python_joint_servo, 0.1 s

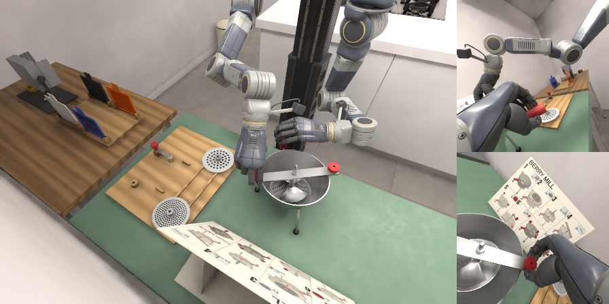R joints -19 68 -44 55 26 -76 28, 587 166 171, 0 0 -100, 89 45 0, 21, tips 15 29 125, 25 65 126, 7 65 125, -10 40 60, -21 39 55. L joints 79 -3 -44 108 84 -97 -60, 388 136 143, 23 -71 -66, -52 49 -70, 18, tips 16 -31 124, 21 -63 125, 5 -63 125, -12 -62 122, -28 -61 109. Torso joints 654. Base. Camera 916 357 710, -49 -43 -76, -60 80 -5
right.servo_j([-0.324, 1.185, -0.772, 0.952, 0.450, -1.327, 0.484])
right.gripper.move(0.021)
right.move_thumb(0.015, 0.029, 0.125)
right.move_index(0.025, 0.065, 0.126)
right.move_middle(0.007, 0.065, 0.125)
right.move_ring(-0.010, 0.040, 0.060)
right.move_little(-0.021, 0.039, 0.055)
left.servo_j([1.371, -0.048, -0.776, 1.886, 1.458, -1.685, -1.040])
left.gripper.move(0.018)
left.move_thumb(0.016, -0.031, 0.124)
left.move_index(0.021, -0.063, 0.125)
left.move_middle(0.005, -0.063, 0.125)
left.move_ring(-0.012, -0.062, 0.122)
left.move_little(-0.028, -0.061, 0.109)
torso.move(0.654)
base.move(0.000, 0.000, 0.000)

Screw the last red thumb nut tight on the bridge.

right.servo_j([-0.442, 1.230, -0.780, 0.850, 0.236, -1.478, 0.931])
right.gripper.move(0.007)
right.move_thumb(0.017, 0.043, 0.121)
right.move_index(0.023, 0.058, 0.124)
right.move_middle(0.006, 0.059, 0.123)
right.move_ring(-0.010, 0.040, 0.059)
right.move_little(-0.021, 0.039, 0.053)
left.servo_j([1.372, -0.050, -0.776, 1.886, 1.456, -1.685, -1.039])
left.gripper.move(0.002)
left.move_thumb(0.016, -0.042, 0.121)
left.move_index(0.021, -0.056, 0.124)
left.move_middle(0.005, -0.061, 0.124)
left.move_ring(-0.012, -0.061, 0.122)
left.move_little(-0.027, -0.059, 0.109)
